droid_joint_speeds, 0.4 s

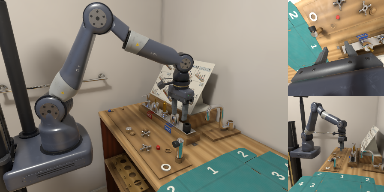R joints 23 37 74 0 68 -22, 519 -196 177, 0 0 -100, 3 100 0, 56. Torso joints 550. Base. Camera 51 -730 510, 46 82 -34, 87 -49 -1

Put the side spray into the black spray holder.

[0.39, 0.01, 0.15, 0.02, -0.16, -0.38, 0.49, 0.000, 0.000, 0.000, 0.000]
